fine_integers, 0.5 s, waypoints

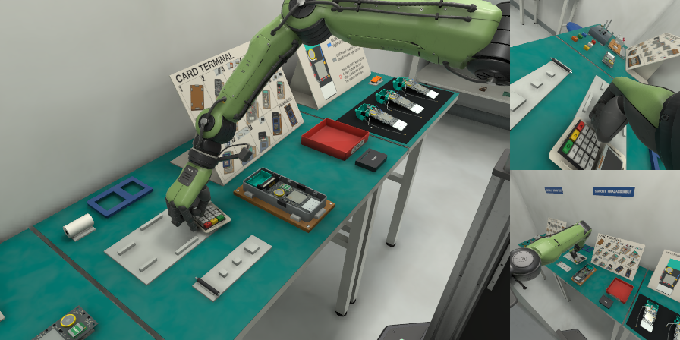R 391 -592 847, 0 0 -100, 100 2 0, 0, tips 21 44 80, 18 48 125, 6 44 75, -10 40 66. Base. Camera 804 -78 1443, -63 -52 -57, -64 77 0
39114,-59185,84717,-22029,-22382,5,0,2112,4381,8042,1757,4777,12456,635,4382,7462,-1008,4005,6633,0,0,0

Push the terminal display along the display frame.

39128,-59208,84528,-22022,-22384,-10,0,2108,4391,8047,1766,4830,12456,637,4382,7453,-1022,3953,6677,-3,-1,-3
